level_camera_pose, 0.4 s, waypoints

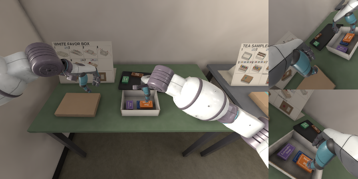R 68 504 436, 0 100 1, -10 -1 99, 67, tips 21 14 153, 30 102 154, 6 102 155. L -221 417 412, 0 100 1, -44 1 -90, 31, tips 21 -33 153, 30 -84 154, 6 -84 155. Base. Head 0 47. Camera 1384, 0 73 68, 100 0 0
R517626359500600501490499599067t500500500i500500500m500500500 L445604353500600501456501410031t500500500i500500500m500500500 B500500500 E500500

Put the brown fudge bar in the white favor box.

R513621385500600500446500584100t500482500i500517500m500518500 Li499500500
